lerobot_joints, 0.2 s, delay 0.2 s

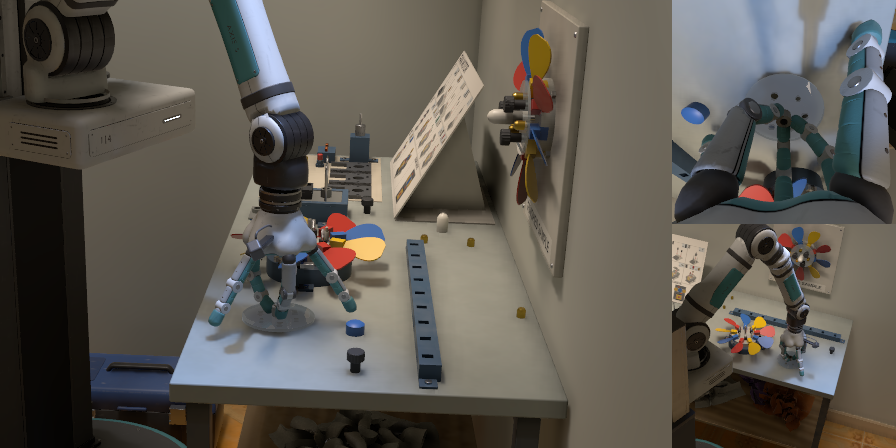R joints 13 37 117 0 27 -148, 508 -106 24, 0 0 -100, -71 70 0, 13, tips 0 -14 146, 100 -33 140, 8 12 146, -9 12 146, -99 -32 140. Torso joints 633. Camera 1183 -1358 614, -40 86 -31, 90 43 3
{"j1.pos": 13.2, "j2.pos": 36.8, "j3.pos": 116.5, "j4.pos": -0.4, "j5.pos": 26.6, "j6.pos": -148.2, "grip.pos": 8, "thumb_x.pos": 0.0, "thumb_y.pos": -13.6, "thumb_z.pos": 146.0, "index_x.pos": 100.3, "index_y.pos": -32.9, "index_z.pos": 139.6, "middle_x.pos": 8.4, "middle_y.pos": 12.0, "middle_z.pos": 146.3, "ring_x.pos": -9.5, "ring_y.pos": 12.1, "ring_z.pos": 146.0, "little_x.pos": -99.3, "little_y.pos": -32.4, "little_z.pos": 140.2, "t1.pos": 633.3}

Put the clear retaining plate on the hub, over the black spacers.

{"j1.pos": 12.5, "j2.pos": 27.7, "j3.pos": 118.4, "j4.pos": -0.4, "j5.pos": 33.7, "j6.pos": -146.8, "grip.pos": 0, "thumb_x.pos": 0.0, "thumb_y.pos": -1.7, "thumb_z.pos": 138.8, "index_x.pos": 100.7, "index_y.pos": -32.9, "index_z.pos": 139.7, "middle_x.pos": 1.9, "middle_y.pos": 2.6, "middle_z.pos": 140.0, "ring_x.pos": -3.2, "ring_y.pos": 4.2, "ring_z.pos": 141.0, "little_x.pos": -92.2, "little_y.pos": -29.8, "little_z.pos": 143.9, "t1.pos": 633.4}
